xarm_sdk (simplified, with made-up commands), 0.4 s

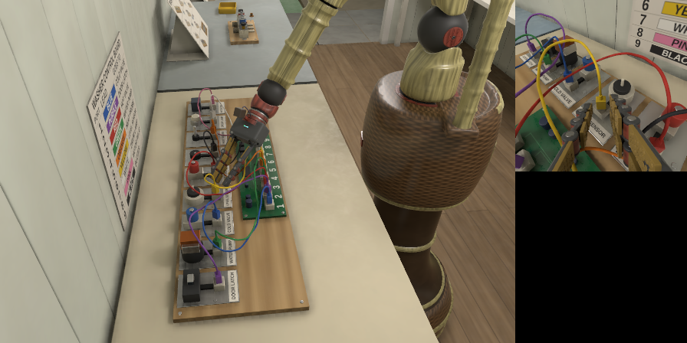R 598 341 72, 40 71 -58, 87 -50 -1, 27. Base. Camera 358 1230 807, 13 -78 -62, -99 -15 -1
arm.set_servo_cartesian([598.3, 341.4, 71.8, -179.5, -54.4, 59.9])
arm.set_gripper_position(176)
base.move(0.0, 0.0, 0.0)

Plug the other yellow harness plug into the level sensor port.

arm.set_servo_cartesian([568.4, 294.6, 149.5, -178.5, -53.2, 57.9])
arm.set_gripper_position(348)
base.move(0.0, -0.2, 0.0)
